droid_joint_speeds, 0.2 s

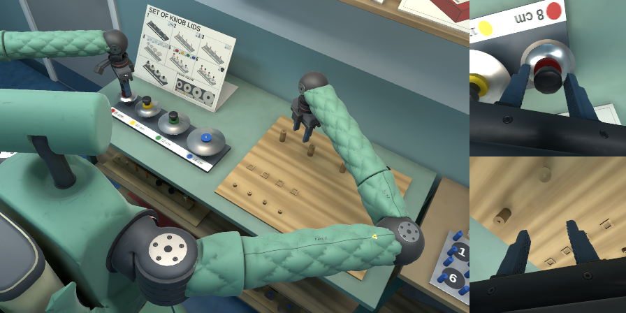R joints 83 49 -77 107 87 -98 86, 756 -228 145, 0 0 -100, -48 -88 0, 49. L joints 96 79 -99 123 89 -86 -162, 599 448 94, 0 0 -100, 43 90 0, 46. Torso joints 596. Base. Camera -149 -531 1124, 54 34 -77, 57 -82 4

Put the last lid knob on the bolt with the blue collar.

[-0.03, 0.19, 0.06, -0.27, -0.03, 0.00, -0.81, 0.55, 0.00, 0.00, 0.00, 0.00, 0.00, 0.00, 0.00, 0.58, 0.000, 0.000, 0.000, 0.00]
